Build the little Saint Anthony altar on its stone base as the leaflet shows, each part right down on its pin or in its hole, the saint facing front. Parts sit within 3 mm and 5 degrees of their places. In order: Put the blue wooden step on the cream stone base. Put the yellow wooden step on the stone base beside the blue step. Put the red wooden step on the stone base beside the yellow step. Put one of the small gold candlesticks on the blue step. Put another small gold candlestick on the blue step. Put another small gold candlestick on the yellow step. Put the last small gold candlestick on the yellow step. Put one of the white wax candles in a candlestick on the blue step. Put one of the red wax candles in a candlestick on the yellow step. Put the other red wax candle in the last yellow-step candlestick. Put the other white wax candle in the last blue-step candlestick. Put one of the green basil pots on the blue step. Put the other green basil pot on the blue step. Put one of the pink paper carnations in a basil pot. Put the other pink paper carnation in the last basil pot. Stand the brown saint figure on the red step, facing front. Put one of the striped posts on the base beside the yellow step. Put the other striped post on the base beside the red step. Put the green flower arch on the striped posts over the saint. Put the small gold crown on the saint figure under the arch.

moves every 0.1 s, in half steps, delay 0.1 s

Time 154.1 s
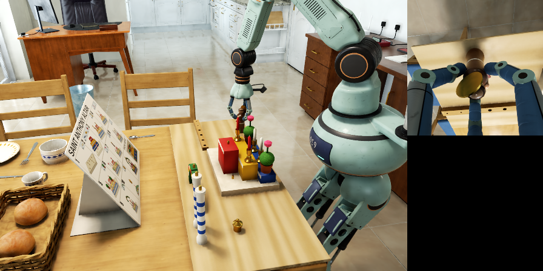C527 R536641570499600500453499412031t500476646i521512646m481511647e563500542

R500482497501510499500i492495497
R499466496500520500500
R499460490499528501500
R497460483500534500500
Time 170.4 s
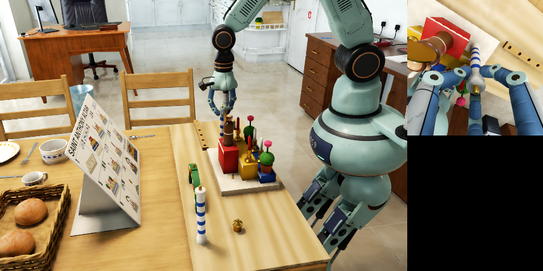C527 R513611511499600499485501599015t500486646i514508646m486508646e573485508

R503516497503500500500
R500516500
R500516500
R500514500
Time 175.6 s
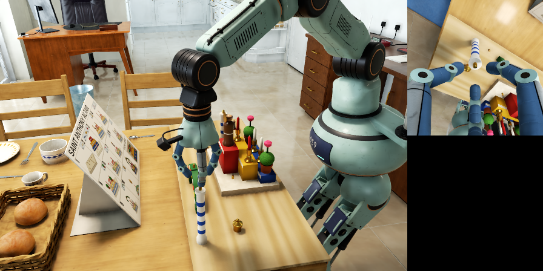C527 R492607412500600500485500599038t500473647i523514646m477513646e556515463

R499560499
R500550500
R500532500
R501516501
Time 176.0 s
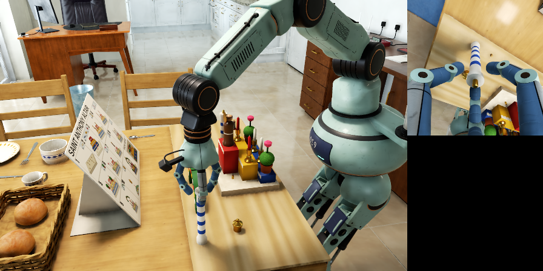C527 R492619412500600500485500599038t500473647i523514646m477513646e553520461

hold
hold
hold
Rt500505500i496498500m504498500
hold
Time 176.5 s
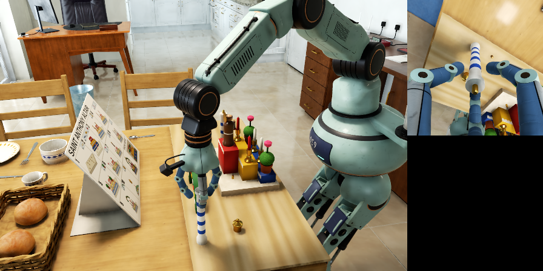C527 R492622412500600500485500599038t500473647i523514646m477513646e553521461

Rt500505500i496498500m504498500
Rt500505500i496497500m504498500
Rt500505500i496497500m504498500
Rt500505500i496497500m504498500
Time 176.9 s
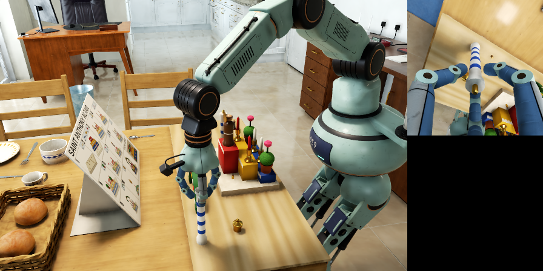C527 R492622412500600500485500599027t500479647i519511646m481511646e553521461

Rt500505500i496498500m504498500
Rt500505500i496498500m504497500
Rt500501500i496498500m501499500
Rt500503498i496498498m503498498
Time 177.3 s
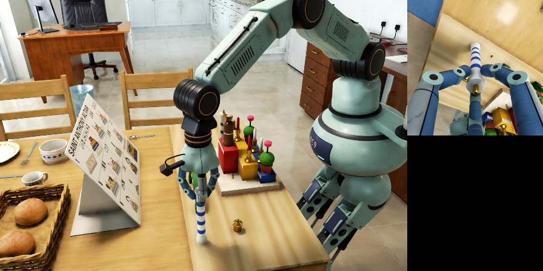C527 R492622412500600500485500599018t500485647i515509647m485509647e553521461

Rt500506496i492495495m508495495
Rt500509495i489494493m511493493
R500498500i490494494m511494494
R500486500m510494495
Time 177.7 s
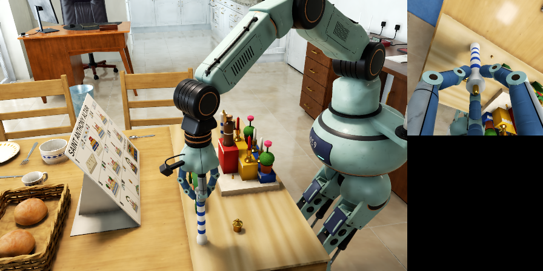C527 R492622412500600500485500599015t500485646i514508646m486508646e553521461

R499470501
R501460507
R509456520
R518456544
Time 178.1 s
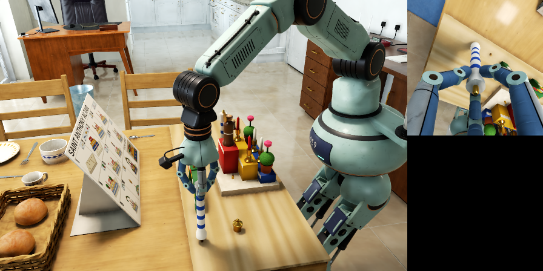C527 R492616413500600500485500599015t500485646i514508646m486508646e554518462

R528464568
R535474586
R540484593
R541488595
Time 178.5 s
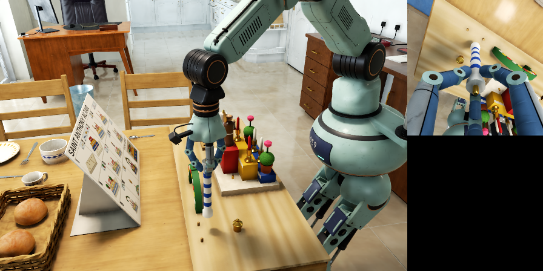C527 R496609424500600500485500599015t500485646i514508646m486508646e560504471

R543490596
R541490595
R541490598
R540492596
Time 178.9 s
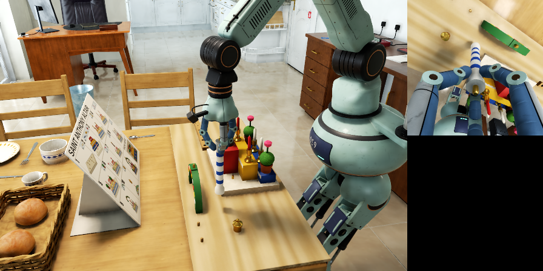C527 R507606447500600500485500599015t500485646i514508646m486508646e568492483

R538496592
R535506583500500500500
R530516572
R518526547
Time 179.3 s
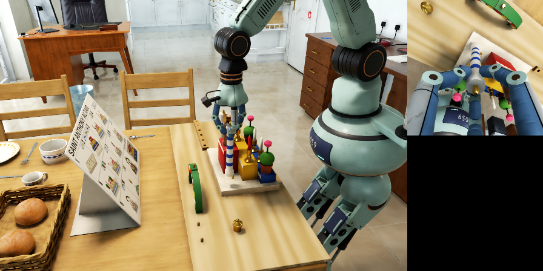C527 R515606467499600499485501599015t500485646i514508646m486508646e576485493

R509530523
R503520508
R500506503
hold
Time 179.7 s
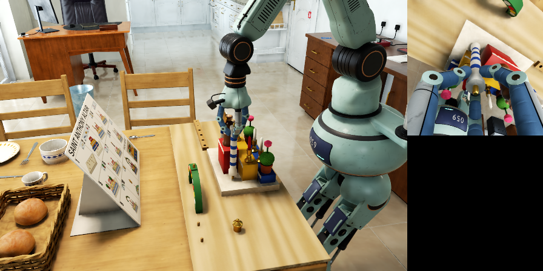C527 R518611474500600499485501599015t500485646i514508646m486508646e575485495

hold
R500508500501500499500
R500516500
R500518500501500499500
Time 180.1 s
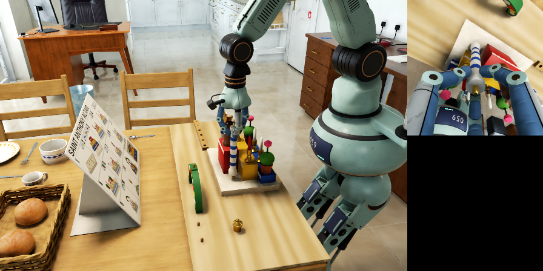C527 R518612474500600500485500599015t500485646i514508646m486508646e575486495

R500516500
R499514499
R500514500
hold
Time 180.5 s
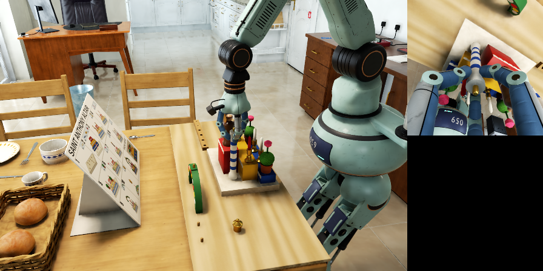C527 R518615474501600500485500599015t500485646i514508646m486508646e572487494

R500502500
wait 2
Rt500504499i495497498m505497498
Rt500499500i499500500m501500500
Rt500498500i502501500m498501500
Rt500496500i503502500m496502500
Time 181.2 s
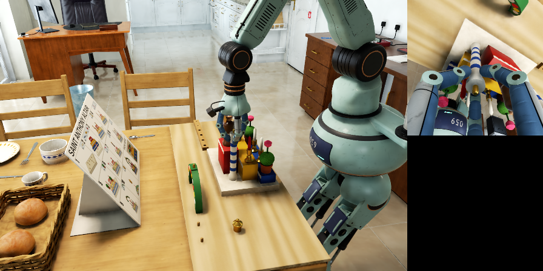C527 R518616474501600500485500599017t500484646i514508646m485509646e572488494

Rt500489500i509505500m491505500
Rt500484500i513508500m487508500
Rm490506500
hold
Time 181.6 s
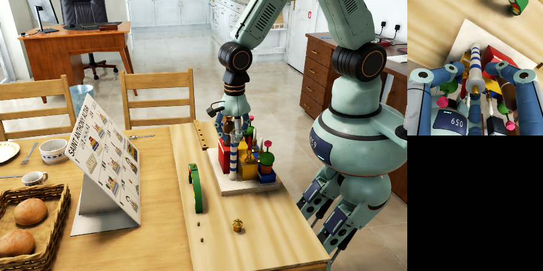C527 R518616474501600500485500599036t500474646i522513646m477513646e571488494

hold
hold
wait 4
R500490500
R500472500
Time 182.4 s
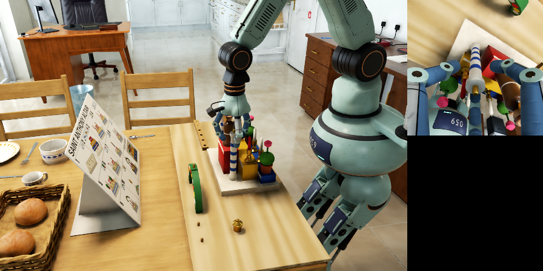C527 R518616474501600500485500599050t500467646i528517646m472517646e571488494

R500456500
R500446500
R499450499500492500500
R493458496500478500500
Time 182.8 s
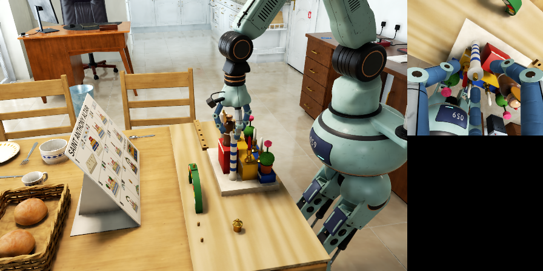C527 R518609474501600500485500599050t500467646i528517646m472517646e577484495

R484472493499470499500
R475486492499466499500
R469498489500466500500
R467504487500466500500
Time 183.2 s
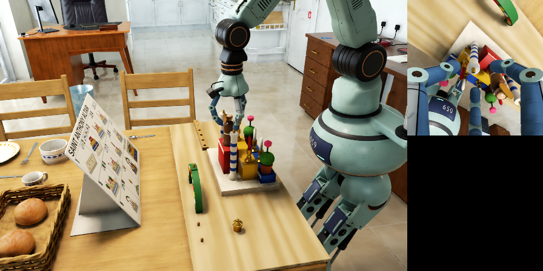C527 R515601473501600500465500594050t500467646i528517646m472517646e578483496

R470510487500464500500
R470512487500466500500
R470514487500466500500
R470514487499466501500
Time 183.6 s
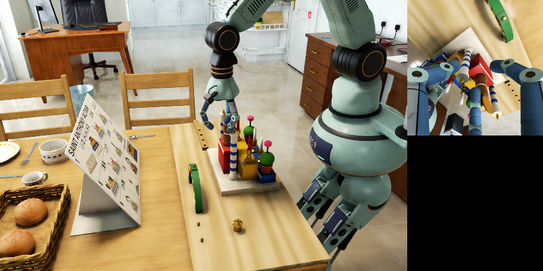C527 R509602471501600500445500583050t500467646i528517646m472517646e573487494

R470514487499466501500
R472514489500466500500
R472516489500464500500
R470516487499464501500
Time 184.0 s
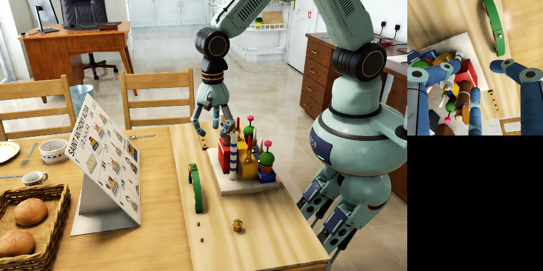C527 R502606468501600500423500564050t500467646i528517646m472517646e567491491

R470516487499466501500
R472516489500466500500
R475518489500466500500
R473520487499466501500
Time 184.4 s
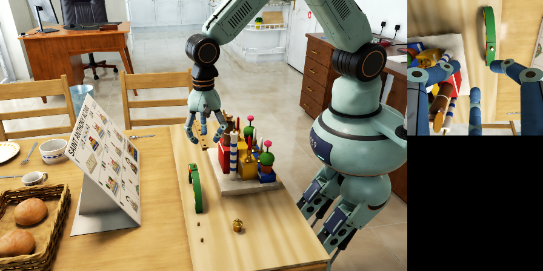C527 R495609465501600500409501541050t500467646i528517646m472517646e561496489

R475520489499466501500
R476522490500466500500
R476524490500466500500
R479528490499464501500
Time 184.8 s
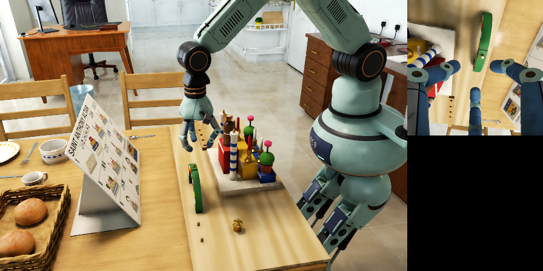C527 R490614463501600500401501516050t500467646i528517646m472517646e556501487

R484530493499466501500
R490530496499468501500
R496522499500476500500
R497510500
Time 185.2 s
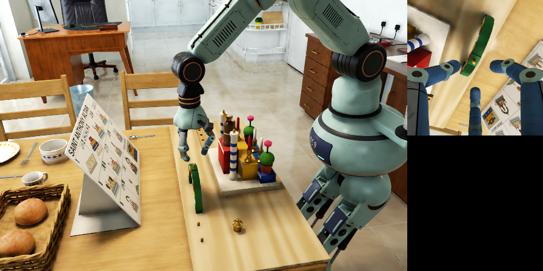C527 R486620461501600500401501490050t500467646i528517646m472517646e552506486

hold
hold
hold
R500522500500500503500
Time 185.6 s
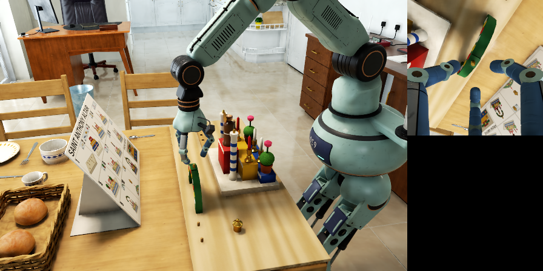C527 R486622461501600500401501485050t500467646i528517646m472517646e551507485

R497544500
R499554499
R499554499
R500542500
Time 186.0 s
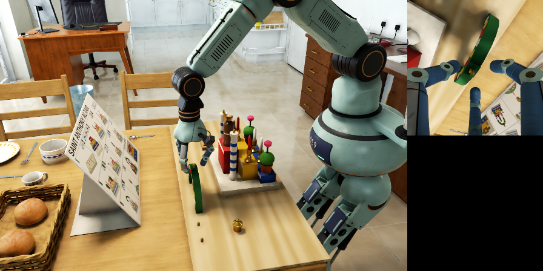C527 R486631461500600500401500485050t500467646i528517646m472517646e548511484

R500528500
R500514500
hold
hold
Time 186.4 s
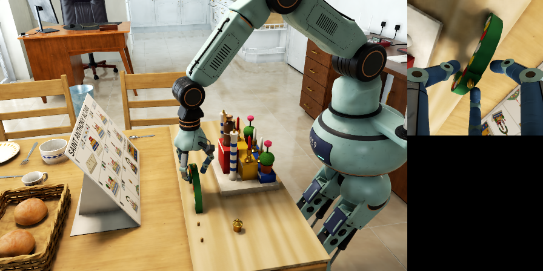C527 R485636461500600500401500485050t500467646i528517646m472517646e546514483

Rt500504500i497498500m503498500
hold
Rt500504500i497498500m503498500
Rt500504500i497498500m503498500
Rt500504500i497498500m503498500
